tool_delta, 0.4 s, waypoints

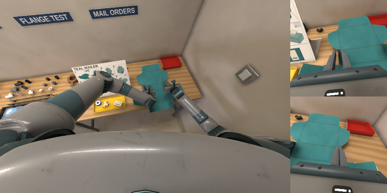R 199 768 542, -18 56 81, 98 0 21, 2. L -8 773 495, -18 55 82, 98 0 22, 22. Base. Head 1 63. Camera 832, 0 89 46, 100 0 0

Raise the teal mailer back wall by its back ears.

R499500501500501500498 L506501490500486502500
